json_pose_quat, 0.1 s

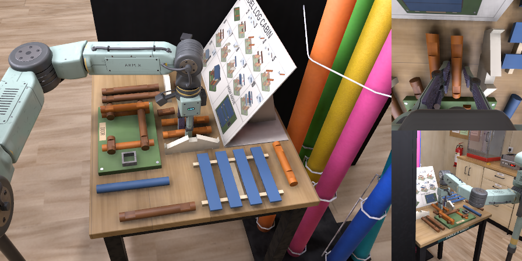R 626 350 22, 0 0 -100, 12 -99 0, 30. Base. Camera 569 -360 773, 8 68 -73, 100 -8 3
{"arm": {"position": [0.626, 0.350, 0.022], "rotation": [0.001, 0.998, 0.061, -0.002], "gripper": 0.030}, "base": [0.000, 0.000, 0.000]}

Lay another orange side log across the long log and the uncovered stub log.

{"arm": {"gripper": 0.000}}
